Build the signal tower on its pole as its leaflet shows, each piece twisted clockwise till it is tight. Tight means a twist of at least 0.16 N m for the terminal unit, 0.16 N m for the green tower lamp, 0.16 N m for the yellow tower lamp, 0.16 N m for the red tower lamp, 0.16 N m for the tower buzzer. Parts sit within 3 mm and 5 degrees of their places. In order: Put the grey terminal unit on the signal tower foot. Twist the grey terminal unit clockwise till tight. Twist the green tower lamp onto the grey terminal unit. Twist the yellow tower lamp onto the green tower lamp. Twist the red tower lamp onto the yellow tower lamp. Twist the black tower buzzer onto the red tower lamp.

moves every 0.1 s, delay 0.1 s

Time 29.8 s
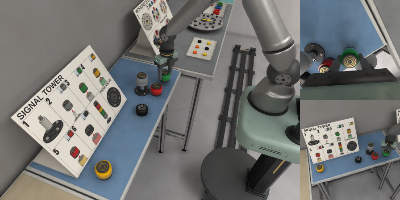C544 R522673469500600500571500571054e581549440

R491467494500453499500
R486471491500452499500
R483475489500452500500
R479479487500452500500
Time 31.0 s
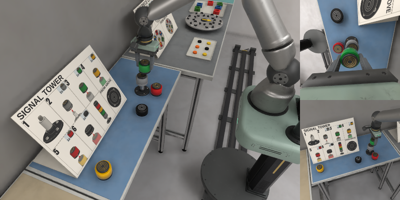C544 R495652451500600500404500527054e576555447

hold
hold
hold
R500505500
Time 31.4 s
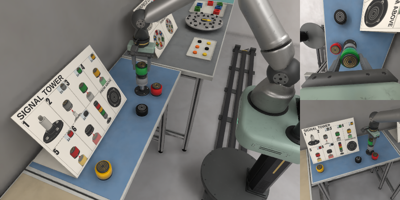C544 R494653451500600500402500518054e575555447

R500509500
R500509501
R500507501
R500504500500502500500
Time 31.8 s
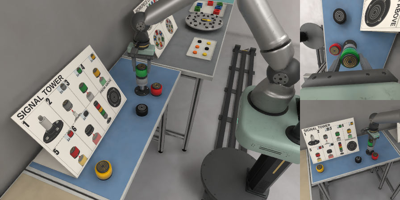C544 R494656451500600500402500519054e574557448

R500501500501506500500
R500501500500517500500
R500501500500530500500
R500501499500541500500
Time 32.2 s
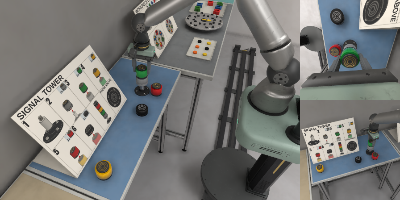C544 R494657451500600500407500537054e574556446

R500502499500548500500
R500502499500551500500e497498488
R500502499500552500500
R500502499500551500500
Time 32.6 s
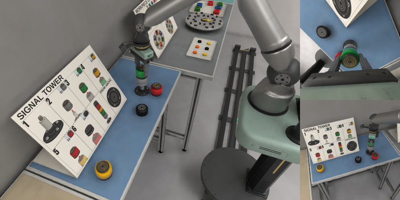C544 R494657451500600500456500590054e572555440

R500502499500551500500
R500502499500552500500
R500502499500552500500
R500502499500551500500
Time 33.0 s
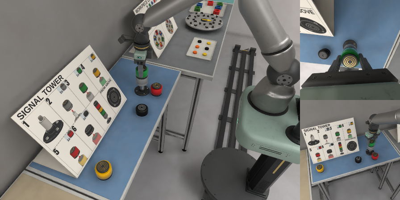C544 R494657450500600500534500594054e571554433

R500502499500551500500
R500502499500552500500
R499502499500552500500
R499502499500551500500
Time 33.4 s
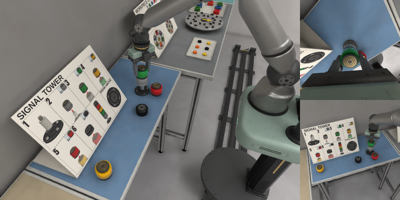C544 R494658450500600500591500541054e569554427

R499502499500549500500
R499501499500539500500
R500501499500526500500
R500501499500513500500
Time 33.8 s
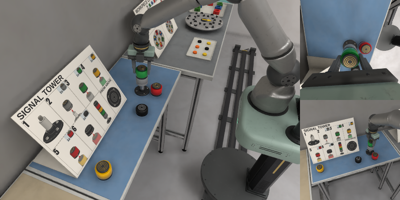C544 R494658450500600500598500479055e568555422

hold
hold
R500501501500502500520
R500500499500502500525
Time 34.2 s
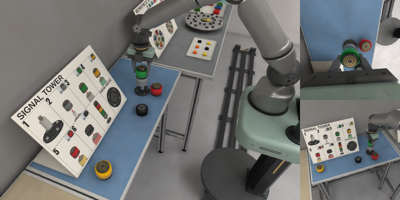C544 R494658450500600500596500473054e567555422

R497493491500500500500
R495484479500495500500
R491485463500488500500
R487490451501482500500
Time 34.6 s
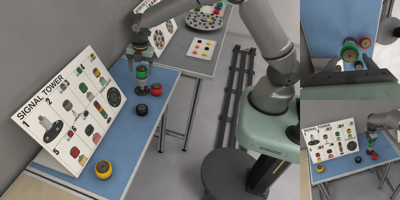C544 R492654444500600500597500477079e569553418

R485494444502478500500
R486497442501477500500
R485501443501476500500
R485503443501475500500
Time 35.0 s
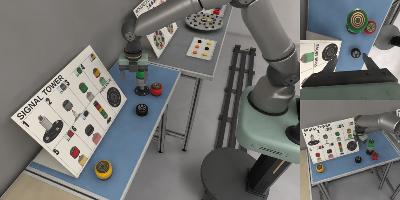C544 R485651419500600502599500511079e567555410

R486504442501475500500
R485504443501474501500
R485506443501474501500
R485507443501474501500
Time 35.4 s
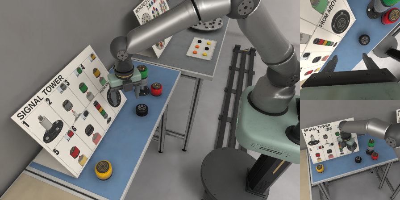C544 R478653393498600504587500549079e562561401

R485508443501474501500
R485509443501475501500
R486511443501476501500
R485512444500477502500
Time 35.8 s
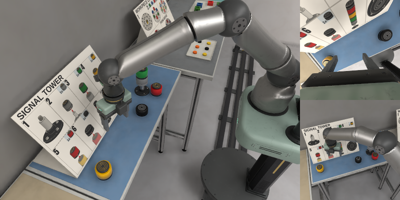C544 R472657368495600505561499579079e555572391

R486514445500478502500
R487516449500480501500
R490517462500485501500
R493515478500491501500
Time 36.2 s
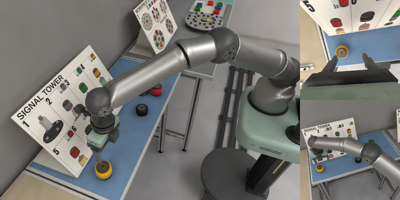C544 R466663344493600503533500594079e549588381

R497508490500496501500
R500503497
hold
hold
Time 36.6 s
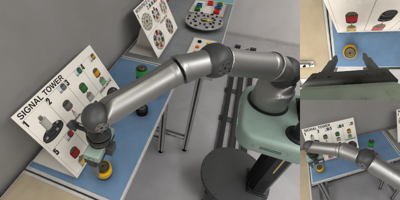C544 R464667341492600503528500596079e549591379

R499514500
R498527500
R498532501
R499527501
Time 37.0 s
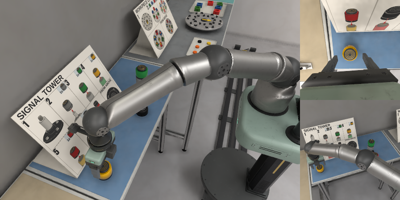C544 R464674341492600503528500596079e547595378

R499519501
R499511500500500500470
hold
hold
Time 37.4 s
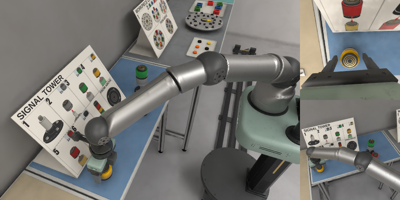C544 R464682341492600503528500596062e546598378

hold
hold
R500500500500500500493
R500500500500500500504
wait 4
R500493501
R501484504500498500500
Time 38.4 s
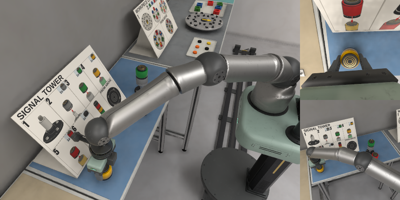C544 R464681341492600503528499596054e546597378

R503472514500493500500
R506463525500487500500
R510462536499482500500e510454534
R512466544500480499500
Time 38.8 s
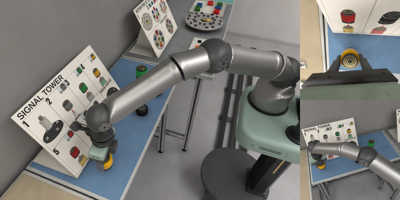C544 R466668349491600501514500599054e550581388

R513471550500478499500
R514475551500476500500
R514478554500476500500
R514480554500475499500
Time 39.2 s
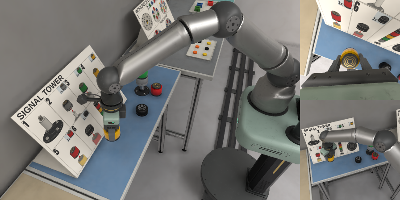C544 R472656371491600498478500598054e557565406

R515482555501474499500
R515484555501474500500
R515486555500475500500
R514488556500475499500
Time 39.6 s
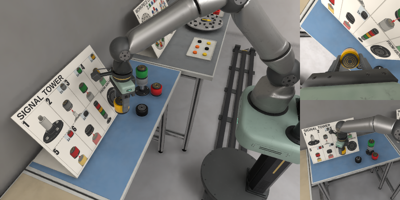C544 R479648395492600495442499582054e566556422

R515489556500474499500
R515490556500475500500
R515491557500476500500
R515493557500477500500
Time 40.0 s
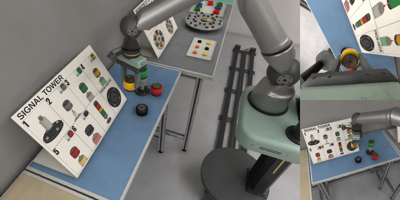C544 R486643421495600493416500554054e574553436

R515496557500478500500
R515498554500480500500
R511502542500485499500
R508504528501491499500
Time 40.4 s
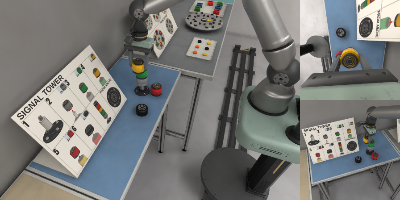C544 R492642445497600491403500525054e579553447

R503503514501495500500
hold
R500500500
hold
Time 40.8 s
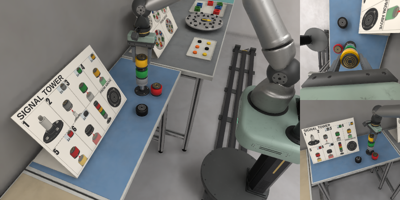C544 R494643450498600491402500518054e579553448

R500501500
R500504500
R500508500
R500509500
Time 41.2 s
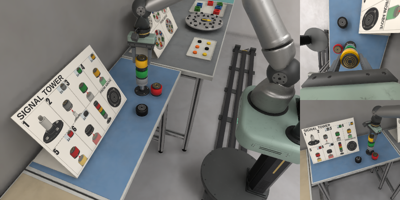C544 R494645450498600492402500518054e579554449

R500507500500501500500
R500504500500502500500
R500501500500506500500
R500501500500517500500
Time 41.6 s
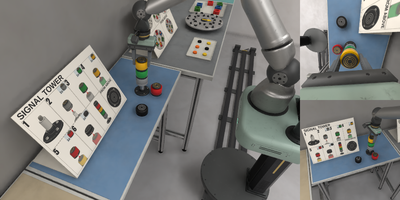C544 R494647450498600491403500523054e578554449

R500501500500529500500
R500502500500541500500
R500502500500548500500
R500502500500551500500
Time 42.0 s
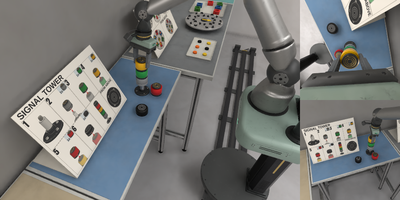C544 R494647450493600494432500573054e579551443

R500502500500552500500
R500502500500552500500
R500502500500552500500
R500502500500552500500
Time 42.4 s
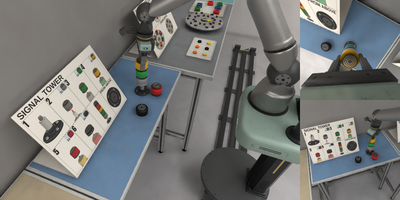C544 R494647450491600501504500600054e579549435

R500502500500552500500
R500502500500552500500e494501487
R500502500500552500500
R500502500500552500500
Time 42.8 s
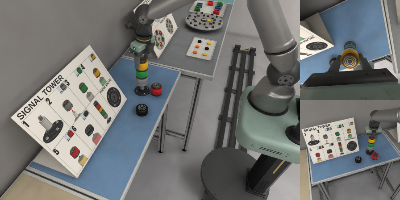C544 R494647451494600507575500567054e576549428

R500502500500552500500
R500502500500552500500
R500502499500549500500
R500502499500538500500
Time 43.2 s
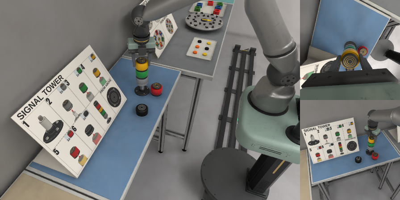C544 R494647451501600509600500495054e572551422

R500501499500526500500
R500501500500514500500
R500501500
hold
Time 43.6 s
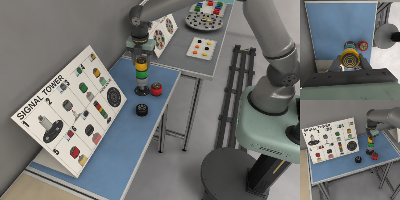C544 R494647450503600509596500472054e571552420

hold
R500501500500502500521
R500500500500502500526
R500494500500500500500
R501484500500495500500
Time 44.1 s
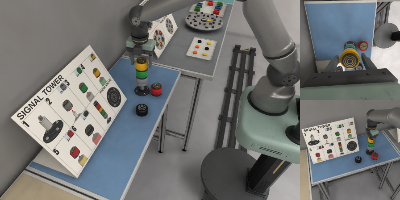C544 R494647450503600509596500472080e571552420

R503471500501481500500
R505463500502466500500
R512464499503458500500
R520473497503455500500
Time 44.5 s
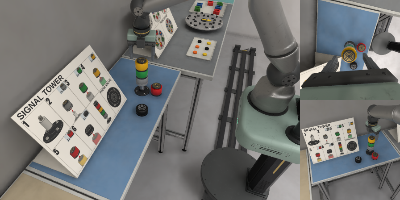C544 R496634450499599511600500509080e581545421

R526494496503454501500
R527515496503454502500
R524529495502454502500
R520536495502455502500
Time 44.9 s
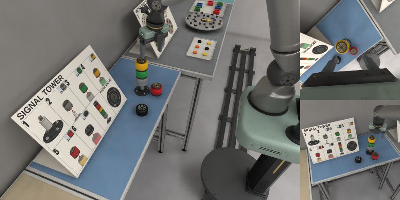C544 R507634449488599511570500571080e594538423

R517544496501463501500
R515548497501475501500
R510549498500487501500
R504545499
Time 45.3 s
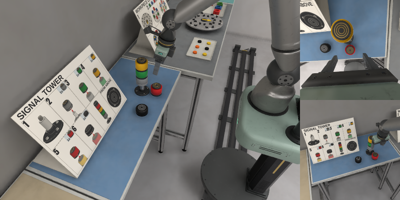C544 R514654447482598506528500596080e591540427

R499532500
R498518500
R499508500
hold
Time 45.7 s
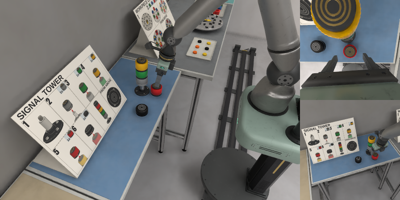C544 R514667447481598505527500596080e585544429

hold
hold
R498513501
R495526501
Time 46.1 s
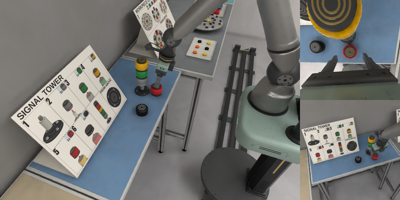C544 R514669447481598505527500596080e583545429

R494531502
R495527502
R497518501
R498510500500500500469
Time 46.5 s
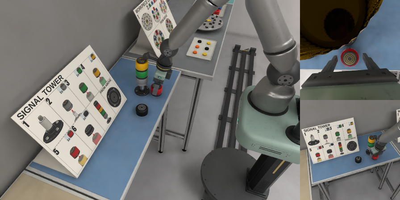C544 R511680447482598505527500596080e575550432

hold
R500501500
hold
R500501500
R500501500500500500493
R500501500500500500504
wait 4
R502495500
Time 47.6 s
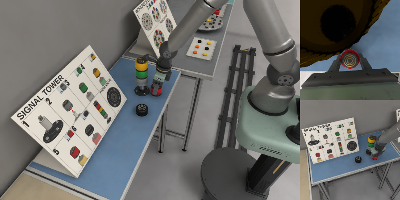C544 R511681447482598505527500596054e574551432

R503486499500497500500
R505471498500489500500
R507459498500480500500
R508450497500470500500
